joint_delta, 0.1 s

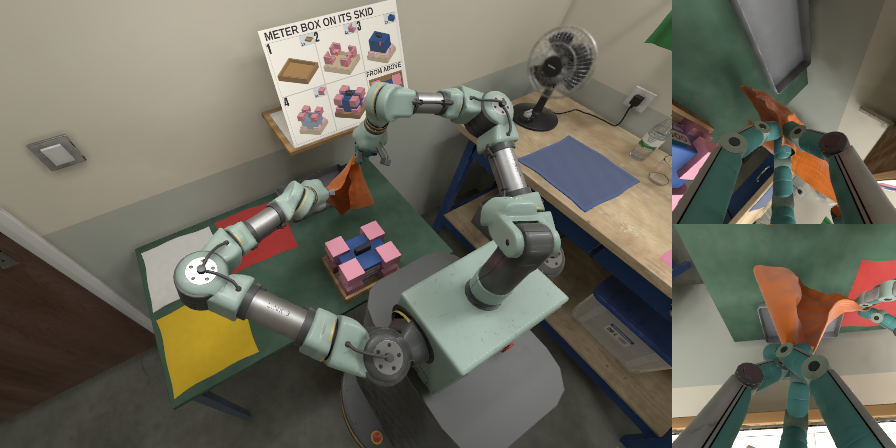R joints 117 19 -88 90 137 -116 56, 536 -56 345, 31 0 -95, 55 81 18, 16, tips 0 11 140, 1 -15 142, 21 6 134. L joints 112 45 -108 118 -115 45 76, 546 75 249, 50 -55 -67, 86 21 46, 1, tips 0 7 148, 7 -6 148, -7 -6 148. Torso joints 322. Base. Camera -51 368 993, 51 -29 -81, -50 -87 0

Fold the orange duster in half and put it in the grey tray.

R490499514506497481486526t500511490i469498476m503480488 L513494484503490496515499t500489495i488509492m512509492 B500500500
